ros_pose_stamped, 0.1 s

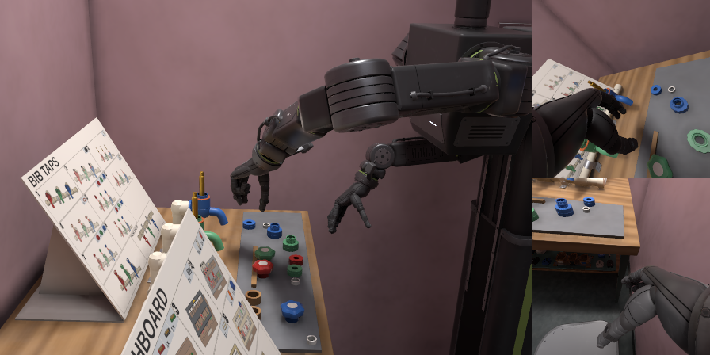R 207 -198 -25, -3 54 -84, 84 -44 -31, 81, tips 13 -10 103, 18 89 104, 3 90 105, -11 90 102, -24 88 86. L 478 -7 124, 0 1 -100, -67 75 1, 43, tips 13 -11 105, 20 -67 106, 6 -67 105, -8 -34 56, -18 -32 49. Camera 573 1100 570, -11 -94 -33, -99 10 3
right_pose: {position: {x: 0.2072, y: -0.1978, z: -0.0245}, orientation: {x: -0.841, y: -0.462, z: -0.123, w: 0.253}}
right_gripper: {position: 0.0806}
right_thumb: {thumb_x: 0.0126, thumb_y: -0.0104, thumb_z: 0.1033}
right_index: {index_x: 0.0177, index_y: 0.0890, index_z: 0.1043}
right_middle: {middle_x: 0.0033, middle_y: 0.0896, middle_z: 0.1053}
right_ring: {ring_x: -0.0105, ring_y: 0.0899, ring_z: 0.1022}
right_little: {little_x: -0.0237, little_y: 0.0878, little_z: 0.0858}
left_pose: {position: {x: 0.4783, y: -0.0068, z: 0.1243}, orientation: {x: 0.357, y: -0.934, z: -0.004, w: 0.001}}
left_gripper: {position: 0.0427}
left_thumb: {thumb_x: 0.0132, thumb_y: -0.0114, thumb_z: 0.1046}
left_index: {index_x: 0.0199, index_y: -0.0666, index_z: 0.1055}
left_middle: {middle_x: 0.0055, middle_y: -0.0669, middle_z: 0.1051}
left_ring: {ring_x: -0.0080, ring_y: -0.0337, ring_z: 0.0556}
left_little: {little_x: -0.0182, little_y: -0.0324, little_z: 0.0495}

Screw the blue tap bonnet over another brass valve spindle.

right_pose: {position: {x: 0.2071, y: -0.1977, z: -0.0246}, orientation: {x: -0.841, y: -0.462, z: -0.123, w: 0.253}}
left_pose: {position: {x: 0.4402, y: -0.0569, z: 0.0897}, orientation: {x: 0.373, y: -0.928, z: 0.002, w: 0.001}}
left_gripper: {position: 0.0426}
left_thumb: {thumb_x: 0.0131, thumb_y: -0.0117, thumb_z: 0.1046}
left_index: {index_x: 0.0199, index_y: -0.0676, index_z: 0.1055}
left_middle: {middle_x: 0.0056, middle_y: -0.0675, middle_z: 0.1051}
left_ring: {ring_x: -0.0080, ring_y: -0.0340, ring_z: 0.0552}
left_little: {little_x: -0.0181, little_y: -0.0324, little_z: 0.0495}
